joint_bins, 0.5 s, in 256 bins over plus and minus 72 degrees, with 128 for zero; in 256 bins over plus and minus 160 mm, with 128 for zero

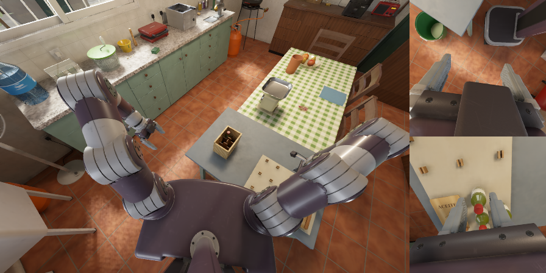R joints 51 45 23 98 2 14 67, 294 -477 174, 1 1 -100, 86 -51 0, 42. L joints 33 22 30 99 24 48 -150, 360 300 307, -5 -40 -92, -99 14 0, 94. Torso joints 869. Base. Camera 10 7 950, 52 6 -85, 11 -99 0

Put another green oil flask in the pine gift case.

138 137 128 119 128 128 118 113 128 128 128 128 128 128 128 255 128 128 128 128
